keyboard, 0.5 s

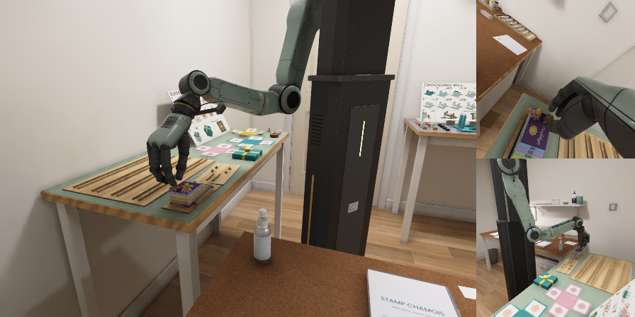R -172 259 676, -1 100 0, -52 0 -86, 16, tips 19 39 148, 31 74 150, 8 74 149, -13 48 80. Base. Camera 342, 0 30 95, 100 1 0

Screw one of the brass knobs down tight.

> a1 q36 x1
